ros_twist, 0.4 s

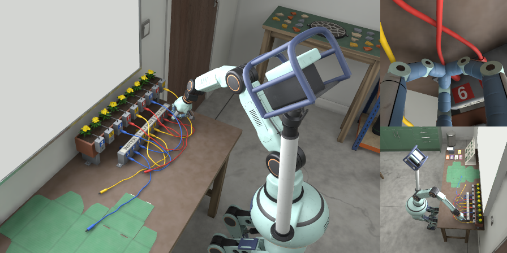R 581 -228 24, 41 0 -91, 79 50 36, 0, tips 0 -5 134, 8 5 134, -5 4 135. Base. Camera -55 1090 1228, 29 -70 -65, -89 -44 8

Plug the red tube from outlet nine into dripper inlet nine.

twist: {linear: {x: 0.009, y: 0.000, z: -0.001}, angular: {x: 0.00, y: 0.00, z: 0.00}}
gripper: {position: 0.036}
thumb: {thumb_x: 0.000, thumb_y: 0.006, thumb_z: -0.009}
index: {index_x: -0.006, index_y: -0.001, index_z: -0.013}
middle: {middle_x: 0.005, middle_y: -0.003, middle_z: -0.013}
cmd_vel: {linear: {x: 0.000, y: 0.000}, angular: {z: 0.000}}
